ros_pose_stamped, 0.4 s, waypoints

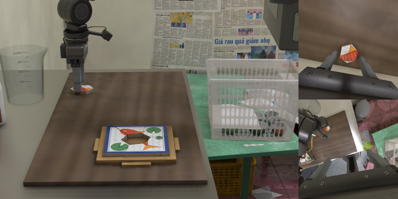R 524 -61 1253, 0 0 -100, 0 -100 0, 110. L 664 90 951, -1 0 -100, -12 99 0, 69. Base. Camera 336 1394 1426, 9 -92 -37, -100 -10 -1
right_pose: {position: {x: 0.5240, y: -0.0615, z: 1.2526}, orientation: {x: 1.000, y: 0.000, z: 0.000, w: 0.000}}
right_gripper: {position: 0.1100}
left_pose: {position: {x: 0.6644, y: 0.0897, z: 0.9505}, orientation: {x: 0.058, y: -0.998, z: 0.000, w: 0.003}}
left_gripper: {position: 0.0686}
base: {forward: 0.0000, left: 0.0000, turn_left: 0.000}

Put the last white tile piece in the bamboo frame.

right_pose: {position: {x: 0.5237, y: -0.0612, z: 1.2527}, orientation: {x: 1.000, y: 0.000, z: 0.001, w: 0.000}}
left_pose: {position: {x: 0.6652, y: 0.0902, z: 0.9433}, orientation: {x: 0.058, y: -0.998, z: 0.000, w: 0.002}}
